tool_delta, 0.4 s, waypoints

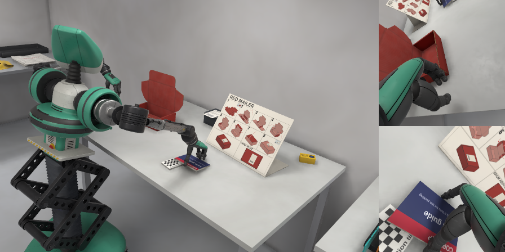R 79 840 1423, -1 100 -6, 64 5 77, 96, tips 16 -25 117, 20 97 127, 4 109 125, -9 33 67, -20 34 63. L -427 720 1948, -1 100 -1, -88 0 47, 26, tips 15 -26 124, 24 -67 125, 6 -67 126, -10 -40 66, -21 -39 60. Base. Camera 858, 3 42 91, 100 -6 0

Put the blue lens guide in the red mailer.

R504490503497496504500t499499500i500502499m500500500r500500500l501500500 L500500500500500500499t500500500i500501500m500500500r500500500l499500499 B500500500
